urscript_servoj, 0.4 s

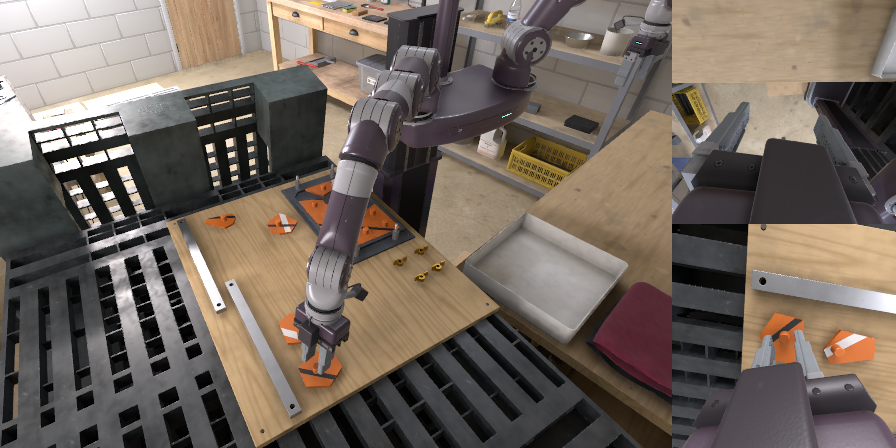R joints 52 89 -14 56 -6 37 23, 429 -673 960, 8 -20 -98, -94 -34 0, 30. L joints 66 28 -12 122 1 43 -66, 219 507 1207, 0 0 -100, 0 -100 0, 94. Torso joints 896. Base. Camera 822 -843 1672, -66 37 -65, 50 87 -1
servoj([0.8991, 1.5448, -0.2453, 0.9718, -0.1042, 0.6530, 0.3986]) # right
rq_move(173) # right
servoj([1.1448, 0.4878, -0.2126, 2.1209, 0.0106, 0.7470, -1.1523]) # left
rq_move(0) # left
set_torso([0.896])
set_base([0.000, 0.000, 0.0000])

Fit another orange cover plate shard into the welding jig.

servoj([0.9016, 1.6314, -0.2449, 0.8587, -0.1003, 0.6751, 0.3916]) # right
rq_move(175) # right
servoj([1.1457, 0.4886, -0.2125, 2.1205, 0.0104, 0.7463, -1.1530]) # left
set_base([0.000, 0.000, 0.0001])
